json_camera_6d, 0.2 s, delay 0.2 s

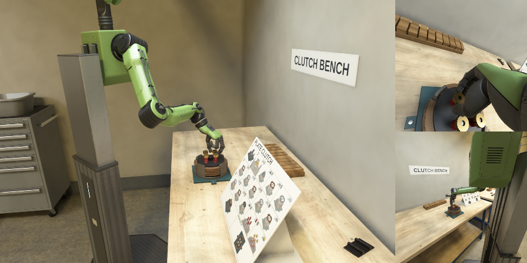R 83 94 1393, 2 94 34, 89 13 -43, 27, tips 15 26 125, 24 68 125, 6 68 125, -10 40 66. Base. Camera 646, -5 -95 -32
{"arm": {"position": [0.083, 0.094, 1.393], "rotation": [0.447, -0.313, 0.838, 0.894, 0.134, -0.427], "gripper": 0.027, "thumb": [0.015, 0.026, 0.125], "index": [0.024, 0.068, 0.125], "middle": [0.006, 0.068, 0.125], "ring": [-0.010, 0.040, 0.066]}, "base": [0.000, 0.000, 0.000]}

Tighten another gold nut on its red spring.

{"arm": {"position": [0.083, 0.094, 1.393], "rotation": [0.416, -0.317, 0.853, 0.909, 0.121, -0.398], "gripper": 0.023, "thumb": [0.015, 0.029, 0.125], "index": [0.024, 0.064, 0.125], "middle": [0.006, 0.065, 0.125], "ring": [-0.010, 0.040, 0.066]}, "base": [0.000, 0.000, 0.000]}
